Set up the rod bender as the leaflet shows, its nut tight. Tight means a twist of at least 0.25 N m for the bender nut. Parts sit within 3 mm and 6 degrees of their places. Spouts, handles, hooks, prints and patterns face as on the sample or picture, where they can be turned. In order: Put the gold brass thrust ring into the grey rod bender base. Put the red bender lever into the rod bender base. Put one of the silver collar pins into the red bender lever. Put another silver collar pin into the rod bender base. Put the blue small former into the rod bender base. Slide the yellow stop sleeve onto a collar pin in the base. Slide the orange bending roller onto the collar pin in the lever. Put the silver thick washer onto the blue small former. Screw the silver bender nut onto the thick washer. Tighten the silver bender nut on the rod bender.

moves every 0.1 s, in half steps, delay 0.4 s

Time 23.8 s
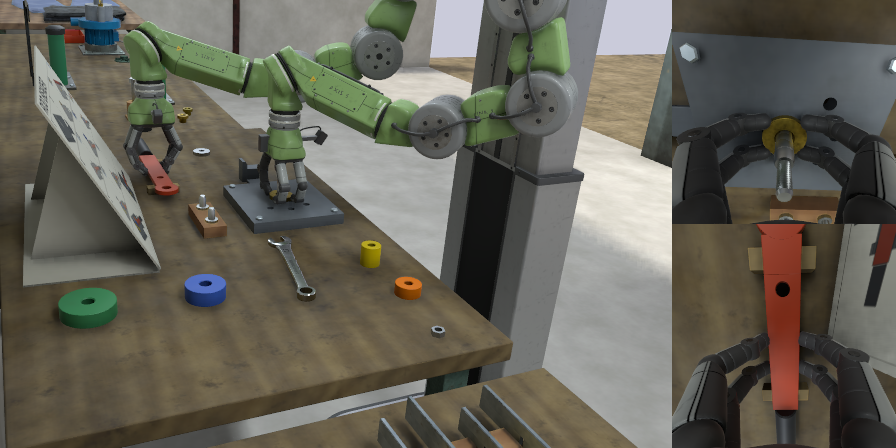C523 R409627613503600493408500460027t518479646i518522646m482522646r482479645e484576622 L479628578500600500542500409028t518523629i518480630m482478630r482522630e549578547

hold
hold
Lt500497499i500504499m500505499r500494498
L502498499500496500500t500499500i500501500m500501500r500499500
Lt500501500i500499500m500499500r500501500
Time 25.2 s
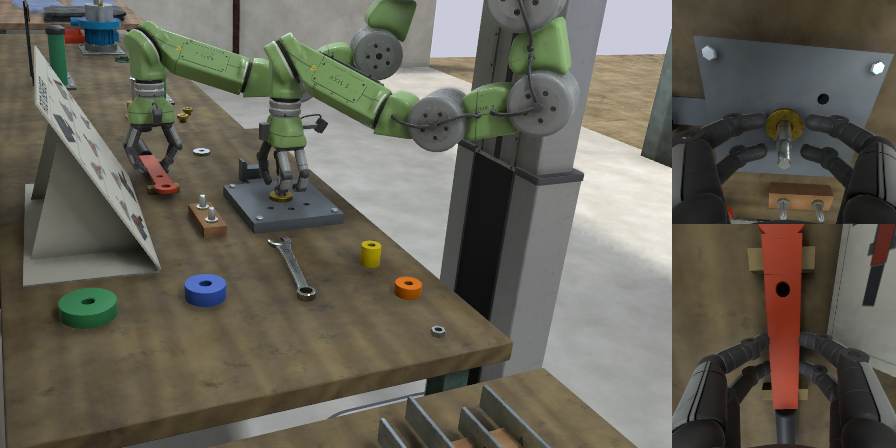C523 R409627613503600493408500460027t518479645i518522646m482522646r482479645e484576622 L479619578500600499545500411044t518531630i518471631m482471631r482529631e548573547

L457456448513448486500e451458486
L453466441515440485500e449468478
Re499496498 L452472438516438487500e452470472
Re497514499 L452474438516438489500
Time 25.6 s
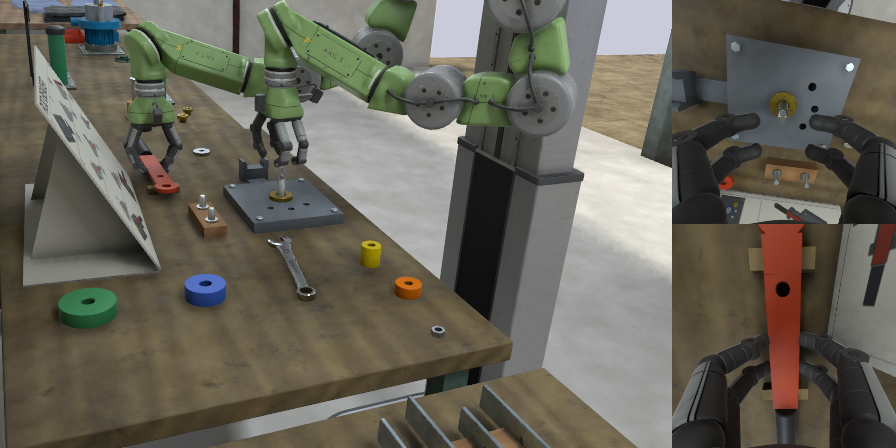C523 R409627613503600493408500460027t518479645i518522646m482522646r482479645e484576622 L475605574504600503559500419047t518532630i518469631m482469630r482531631e543562546

L452478439518438492500
R504494500 L453478441519438494500
R504484500 L455478440521440497500
R503472498 L455478440521438500500
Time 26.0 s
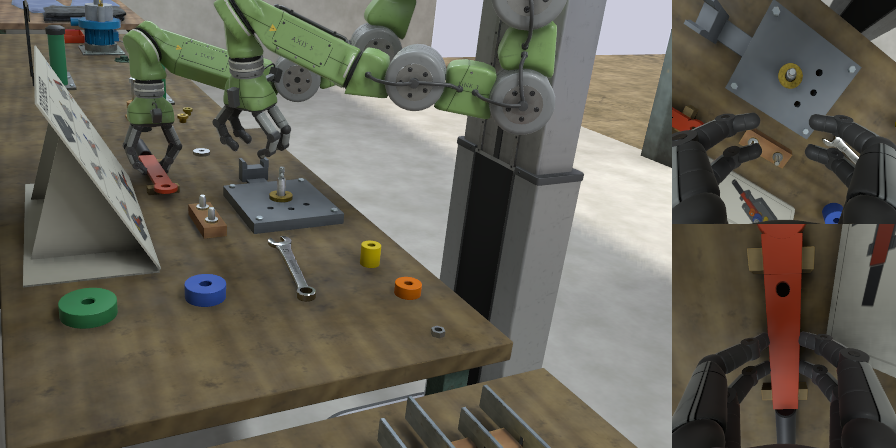C523 R409627613503600493408500460027t518479645i518522646m482522646r482479645e484577622 L464599562510598519589500454047t518532630i518468631m482469630r482531631e533555540

R506452490 L455478440520438503500
R512434480 L457478439521438504500
R523432455 L457478439520438507500
R535440432e514470472 L458478441519438510500e503510485
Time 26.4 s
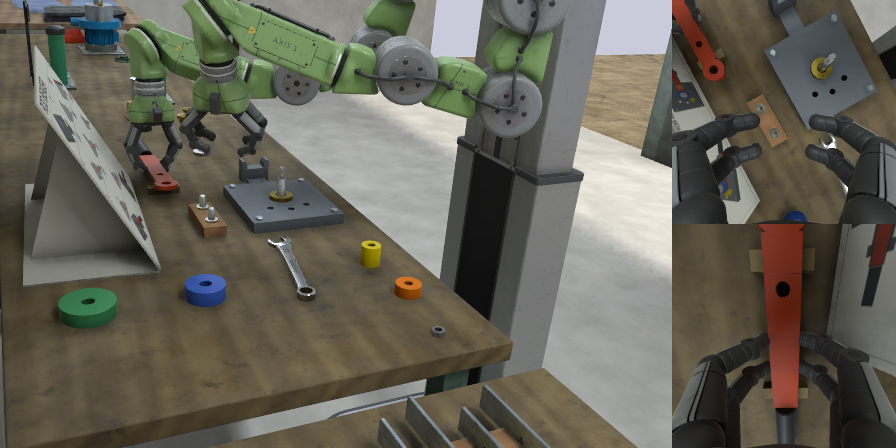C523 R409624612503600492408500460027t518479645i518522646m482522646r482479646e483576622 L453594549501593537600500499047t518532630i518468631m482469630r482531631e529552532

R543450417 L458478441518438513500e513522479
R544456411 L459478443517438514500e518528483
R545462408 L457480444516438516500
R543462409 L458478445512440518500
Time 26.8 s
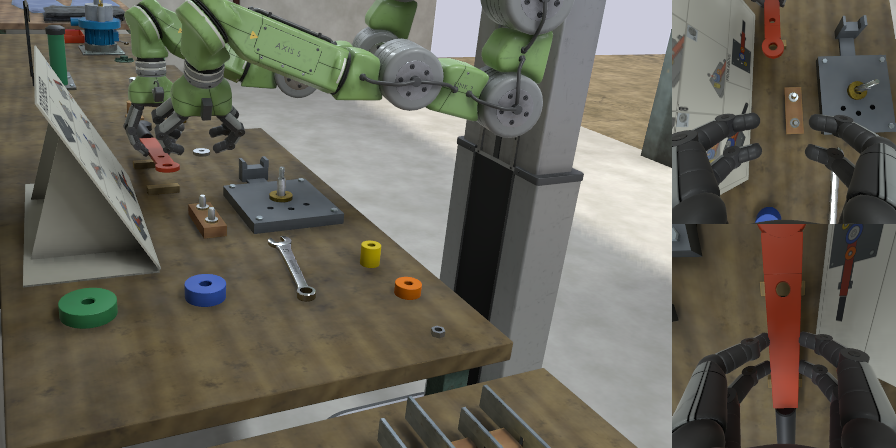C523 R413612603503600492408500460027t518479645i518522646m482522646r482479646e486571619 L442590537478586546589499545047t518532630i518468631m482469630r482531631e530553525

R543462409 L462480452510444517500
R544462411 L467482461507452517500
R540466420 L478488473505466513500
R534470433 L487490484500478509500
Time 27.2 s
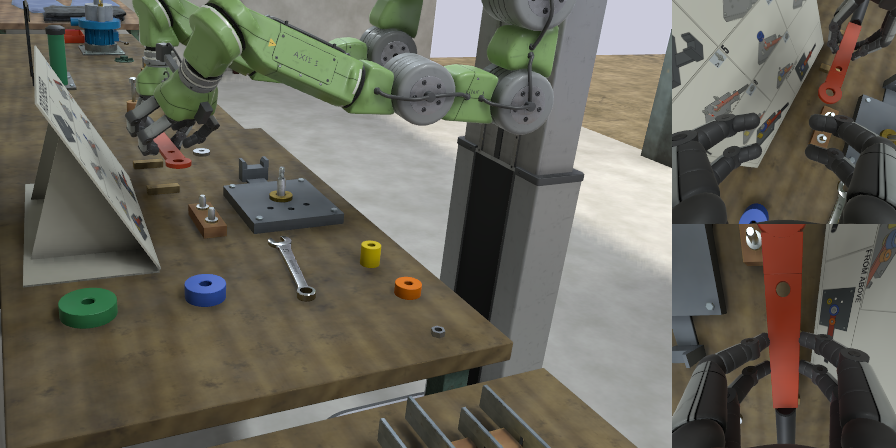C523 R423604584503600493408500460027t518479645i518522646m482522646r482479646e490568611 L431585524449577539560499580047t518532630i518468631m482468630r482531631e534558523

R525478454
R517484472 L501498502
R509492488
hold
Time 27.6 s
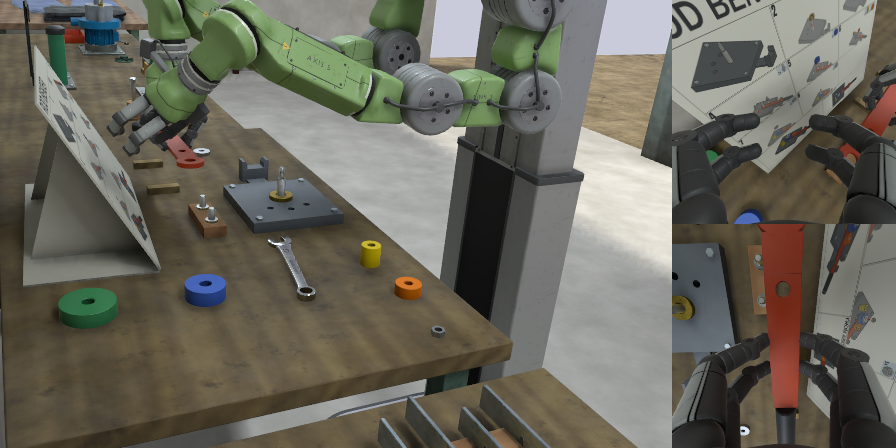C523 R431597566503600493408500460027t518479645i518522646m482522646r482479646e493564604 L425582516434571526536500593047t518532630i518468631m482468630r482531631e537561523

R501494502503500501500
hold
hold
R504496503
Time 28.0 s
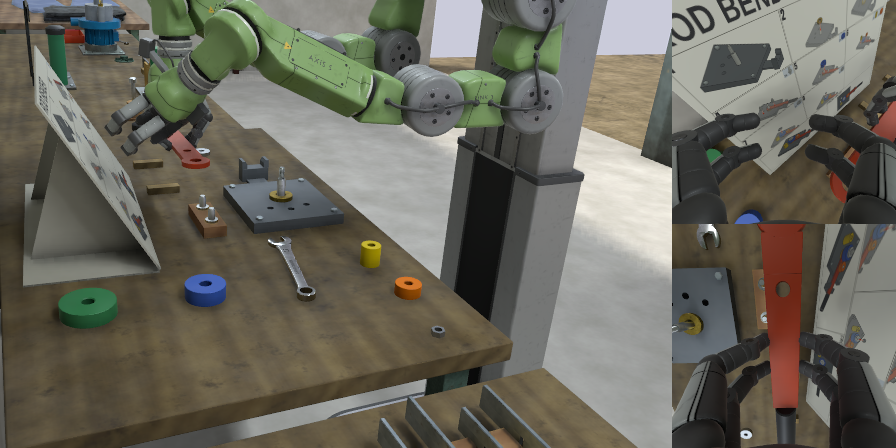C523 R433596562503600493408500460027t518479645i518522646m482522646r482479646e493562603 L424582516433570524535500594047t518532630i518468631m482468630r482531631e537561524

hold
B497499500
R503496501 B489494500
L505496502501498502500 B478487500
B467480500
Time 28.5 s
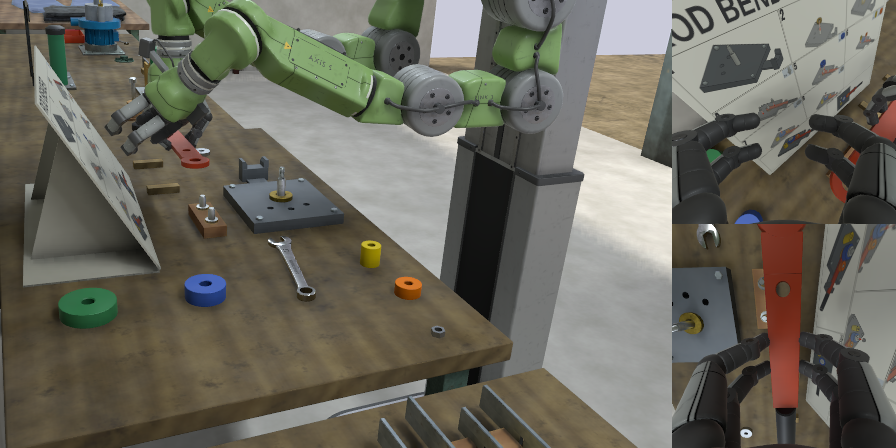C523 R433596563503600493408500460027t518479645i518522646m482522646r482479646e493562603 L424582516433570524535501594047t518532630i518468631m482468630r482531631e537561524

L511490515498500501500 B457475500
L508492514 B450471500
B447470500
B447469500
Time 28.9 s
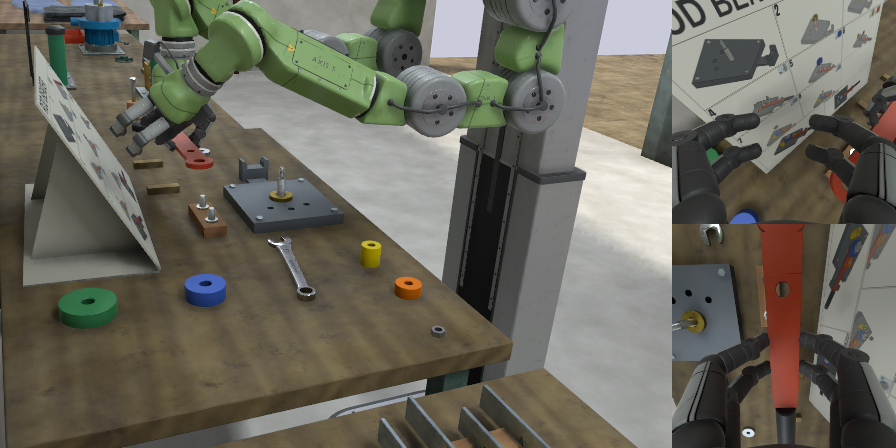C523 R436597567504600494409501460027t518479645i518522646m482522646r482479646e500562611 L428583521433570525534499594047t518532630i518468631m482468630r482531631e544562532

B450471500
B457474500
B464479500
B473484500
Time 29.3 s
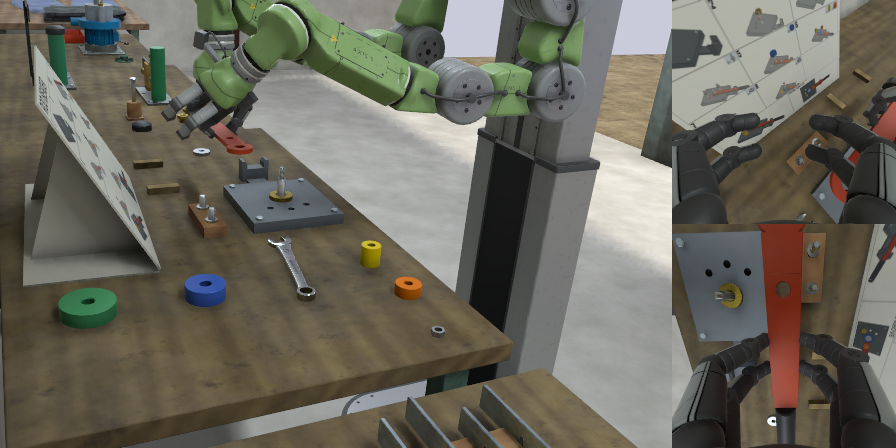C523 R453595590503600493408500460027t518479645i518522646m482522646r482479646e515562632 L445581543433570524535501594047t518532630i518468631m482468630r482531631e559562553

B484491500
hold
hold
hold
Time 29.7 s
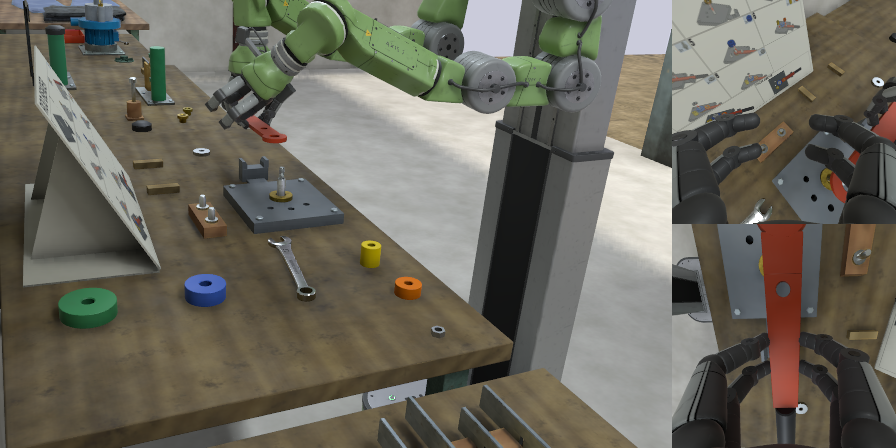C523 R465596607503600493408500460027t518479645i518522646m482522646r482479646e525562647 L456582560433570524534501594047t518532630i518468631m482468630r482531631e569561568

R501498497503500501500
hold
R509490509
hold
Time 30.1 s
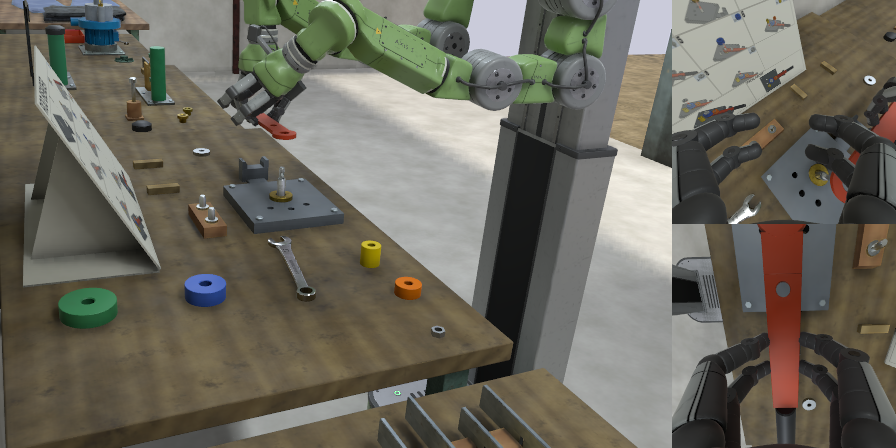C523 R466596608503600493408500460027t518479645i518522646m482522646r482479646e526562648 L458582562433570524534500594047t518532630i518468631m482468630r482531631e570562569

hold
hold
hold
R502506499504500503500
